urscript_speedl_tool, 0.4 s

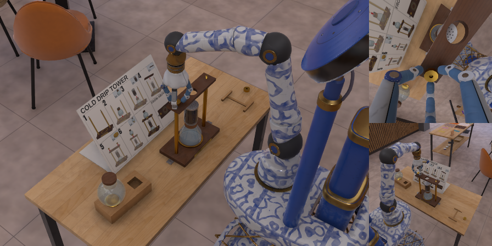R -14 1132 1218, 1 100 0, 80 -1 -60, 35, tips 0 -25 147, 22 13 147, -22 12 146. Base. Camera 1435, 1 71 70, 100 -1 0

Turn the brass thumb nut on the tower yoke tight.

speedl(in_tool([0.002, 0.002, 0.001, 0.00, 0.00, 0.08]), a=5)
rq_move(210)
set_thumb([0.000, 0.015, 0.000])
set_index([-0.012, -0.007, 0.000])
set_middle([0.006, -0.005, 0.003])
set_base([0.000, 0.000, 0.000])
